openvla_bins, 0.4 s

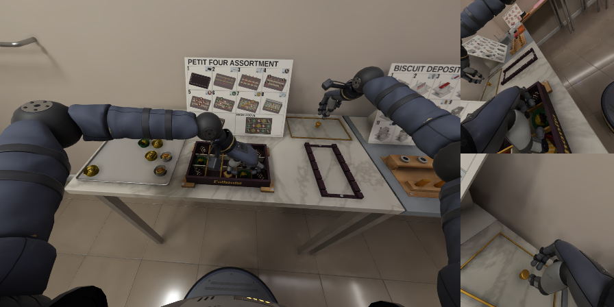R 404 -169 703, 0 67 75, 7 -74 66, 14, tips 15 32 124, 24 62 125, 7 61 125, -10 40 66, -21 39 59. L 47 71 552, 0 67 74, -100 2 -2, 28, tips 16 -17 107, 16 -76 107, 6 -45 65, -10 -43 57, -22 -41 52. Base. Head 2 48. Camera 485, 0 -67 -74

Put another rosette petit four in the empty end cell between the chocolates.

128 128 128 128 128 128 37 128 128 128 128 128 128 128 128 128 128 128 128 128 128 128 126 122 123 128 128 128 78 128 128 128 128 128 128 128 129 134 128 130 133 128 129 132 128 128 128 128 128
